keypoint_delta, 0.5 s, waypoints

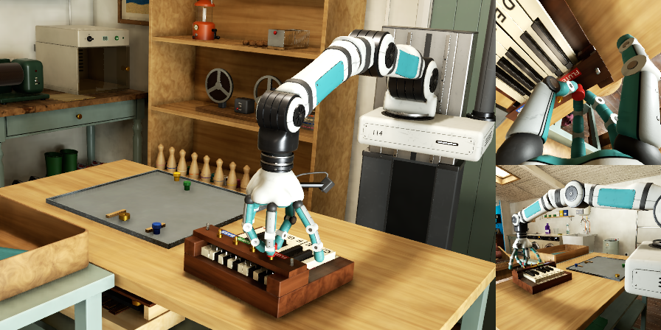R 67 442 1056, 0 100 0, -69 0 -72, 15, tips 0 -16 145, 89 -29 144, 9 12 146, -9 12 145, -89 -29 145. Base. Camera 1358, 1 26 96, 100 -5 0

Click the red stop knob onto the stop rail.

R500496500491500490511500511t500526481i500500500m485479483r515480483l500500500
